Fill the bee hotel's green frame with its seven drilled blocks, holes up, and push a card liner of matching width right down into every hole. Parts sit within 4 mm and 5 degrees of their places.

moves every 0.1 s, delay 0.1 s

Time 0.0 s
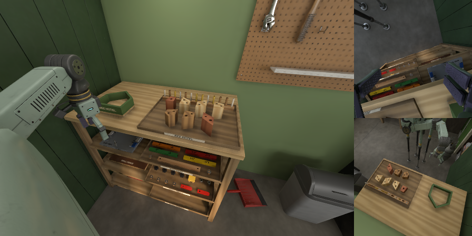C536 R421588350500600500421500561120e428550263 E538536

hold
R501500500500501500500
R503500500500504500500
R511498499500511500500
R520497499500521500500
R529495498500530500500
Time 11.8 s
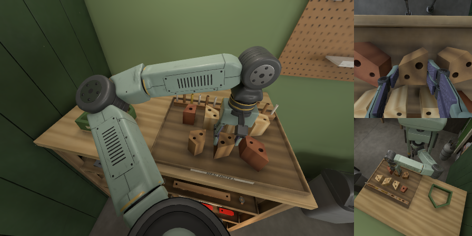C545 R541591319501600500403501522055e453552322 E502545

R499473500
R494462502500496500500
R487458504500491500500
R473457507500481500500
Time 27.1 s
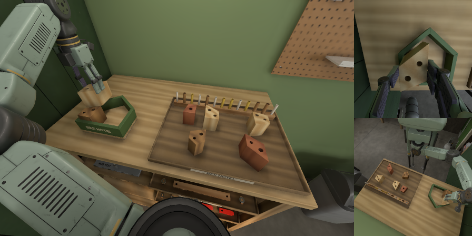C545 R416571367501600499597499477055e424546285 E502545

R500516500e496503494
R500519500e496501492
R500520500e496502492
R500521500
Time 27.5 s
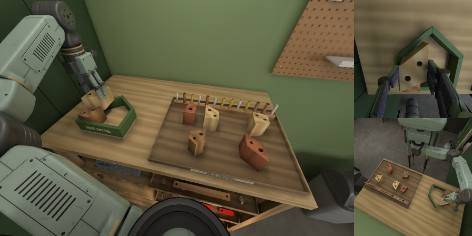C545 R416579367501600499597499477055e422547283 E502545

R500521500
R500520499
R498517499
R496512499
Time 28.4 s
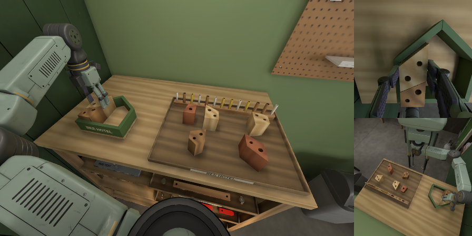C545 R415589367501600499597499477055e420552281 E502545

hold
R499502500500500500510
R499502500500500500508
hold
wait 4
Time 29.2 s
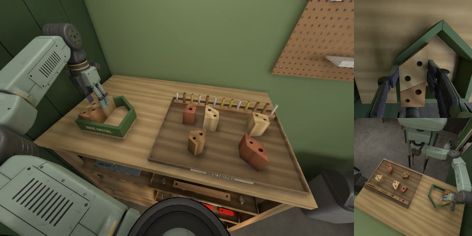C545 R414589367501600499597499477059e420552280 E502545

hold
R500498500
R500494500
R503486499500501500500
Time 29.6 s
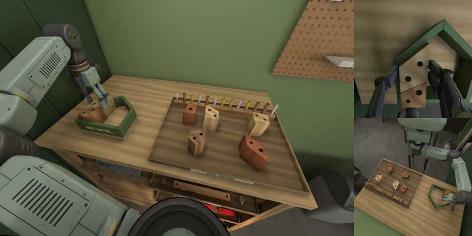C545 R414589367501600499597499477063e420552281 E502545

R508477498500504500500
R519476494501512500500
R534484488501521500500
R548493483500529500513
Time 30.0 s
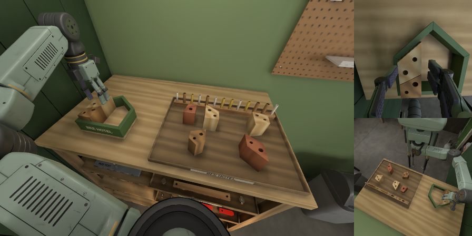C545 R420581365501600500594499466063e420548279 E502545

R557497481500534500500
R563499479500538499500
R564500478500538499500e501491492
R565500478499539499500e503490497
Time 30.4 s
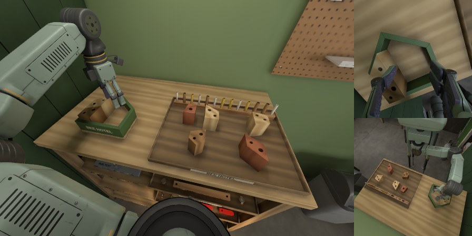C545 R443580357501600500568500426076e419547274 E502545

R566499478499539499500
R564500478500538499500
R564500478500538499500
R563499478499538499500
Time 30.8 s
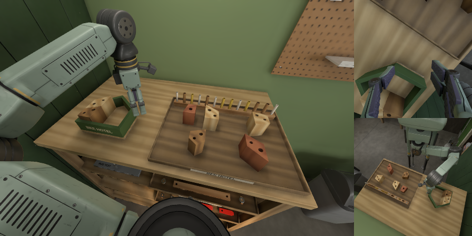C545 R469580348500600501520501402076e421547278 E502545

R565499478499539499500
R564500478499538499500
R563500479500537499500
R564500479500538499500
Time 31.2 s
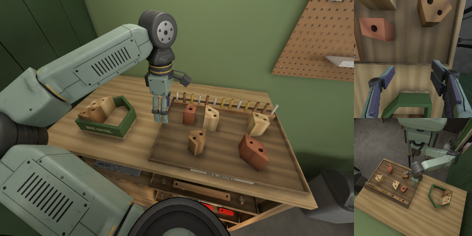C545 R495579339500600500467500406076e427547291 E502545

R565500479500539499500
R565500478499539499500e535496543
R564499478499538499500
R564499478500538499500
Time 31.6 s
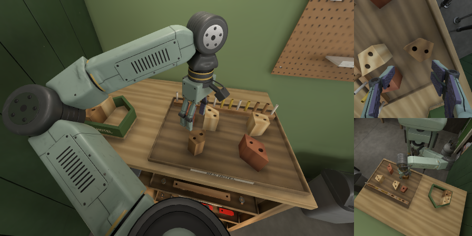C545 R521579330500600500423500436076e441545308 E502545

R566500478500539499500
R564501479500538499500
R562503479500536499500
R556508481500533499500
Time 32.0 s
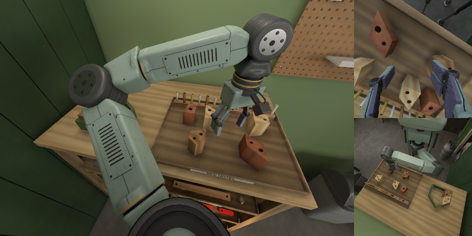C545 R547579321500600500401500486076e464545325 E502545

R546514484500527499500
R532513490500519499500
R517508495500510499500
R507503498500504499500
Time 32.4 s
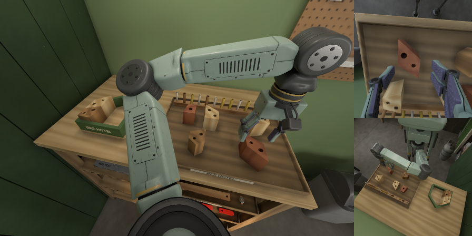C545 R564584315500600500402500520076e479547331 E502545

hold
hold
hold
R500503501
R499507501
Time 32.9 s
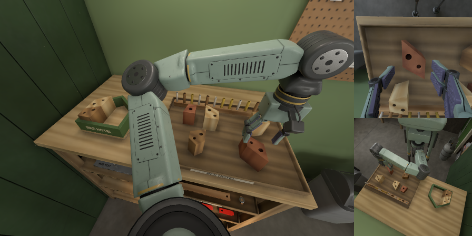C545 R565584315501600500403501522076e479547331 E502545

R499513500
R500516500
R500516500e497505501
R500513500e497503500
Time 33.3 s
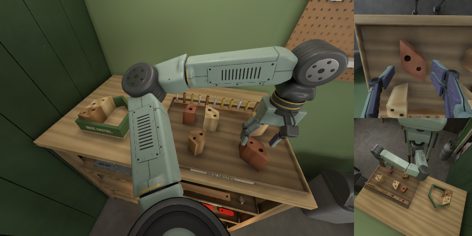C545 R565589315501600500402501522076e478550332 E502545

R500508500
R500504500500500500472
hold
hold
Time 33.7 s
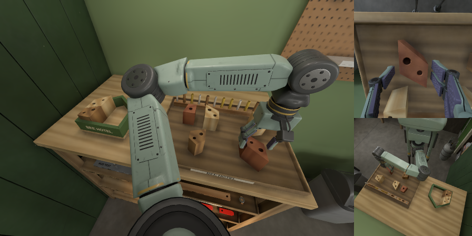C545 R565592315501600500402501522075e478550332 E502545

hold
hold
hold
hold
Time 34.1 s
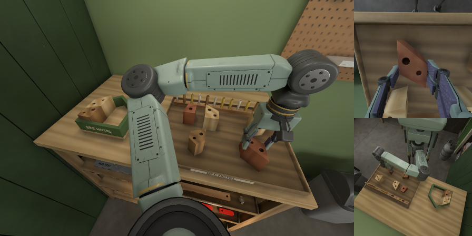C545 R565592315501600500402501522055e478550332 E502545

R500500500500500500491
hold
R500497500
R500493500
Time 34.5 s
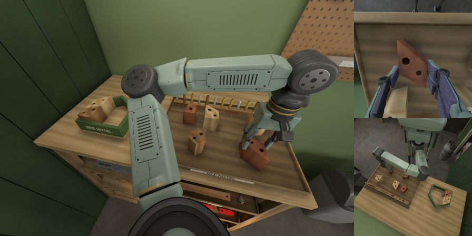C545 R565592315501600500402501522055e478550332 E502545

R500483500
R499473500
R495462502500497500500
R488457504500491500500
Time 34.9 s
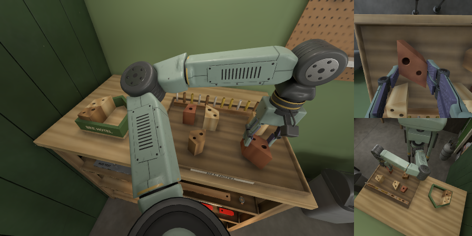C545 R565584315501600500402501522055e478545330 E502545

R474458509499481500500
R461464514499472500500
R450475518499464500500
R446487519500461501500
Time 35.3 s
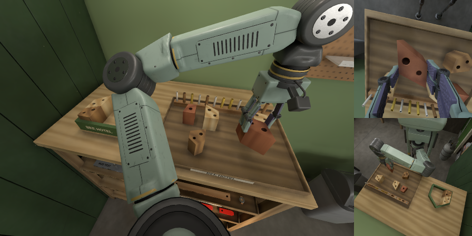C545 R553568320502600499400502491055e464539322 E502545

R444496520500459501500e450494465
R442499521500458501500e452495462
R442500520499458501500e455497460
R444500520499459501500e462497461
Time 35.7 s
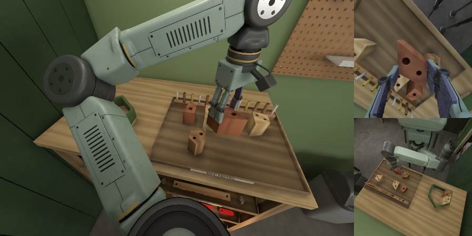C545 R530566328501600500422501438055e445537307 E502545

R443501521499458501500e466497459
R443500520500459501500
R444500520500460501500
R444500520500459501500
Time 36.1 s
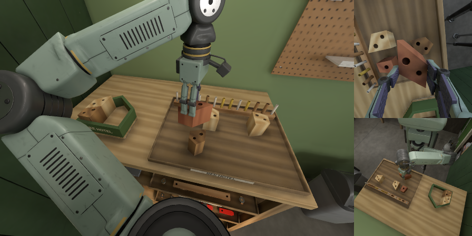C545 R506566336501600499470500405055e432537291 E502545

R444501520500459501500
R445500520500459501500
R444500520500459501500e492498478
R443500520500459501500e491506487
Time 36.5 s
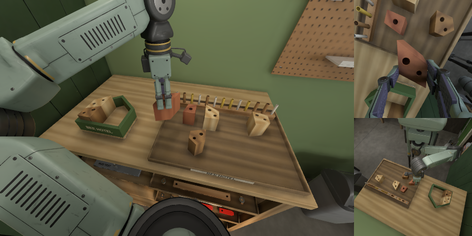C545 R483566345501600499528499404055e427535279 E502545

R443501521500459501500e493505490
R444500521500459501500e496501492
R446500519500460501500e498501495
R448501519500462501500e499502499
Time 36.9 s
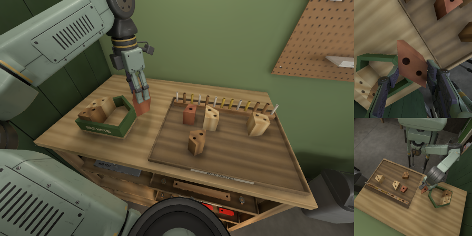C545 R459567353501600499577499437055e424537276 E502545

R457504516500469501500e498506503
R466506513500475501500
R481505508501485501500
R491503505500493501500
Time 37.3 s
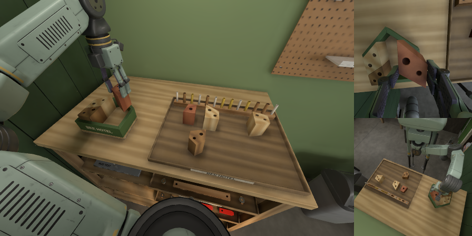C545 R443569359501600499597499474055e424539277 E502545

R498500502500498501500
R500500501
hold
hold
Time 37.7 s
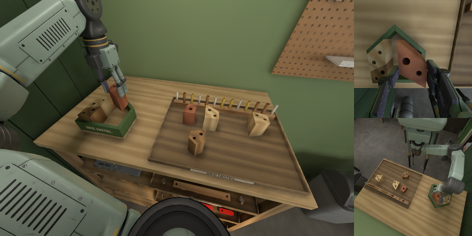C545 R442569360500600499597499477055e424539277 E502545

hold
hold
hold
R501500500
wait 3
R499500499501500500500
R499502499502500501500
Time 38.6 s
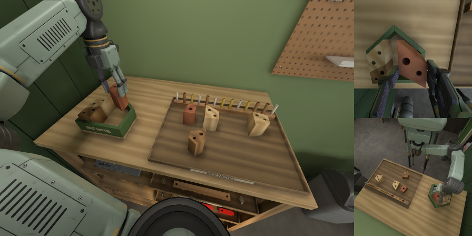C545 R442569360500600499597499477055e424539277 E502545

R499507499
R500511500
R500517500
R500520500
